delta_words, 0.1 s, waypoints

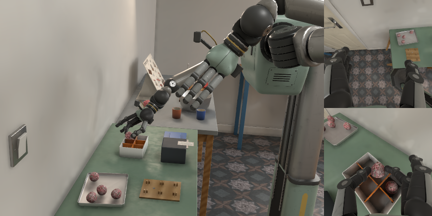R -116 666 1662, -59 63 -50, -65 -2 76, 30, tips 0 -25 144, 23 78 145, 0 23 146, -23 81 144. L 89 258 934, -60 80 3, 19 11 98, 126, tips 0 76 145, 23 -74 147, 0 -74 147, -23 -74 147. Base. Camera 754, 2 31 95, 100 -5 0

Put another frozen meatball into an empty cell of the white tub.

R down 2 tipaway 1 tipleft 1 close 14t500511497i500500500m500484495r500500500 L right 0 tipaway 0 B500500500
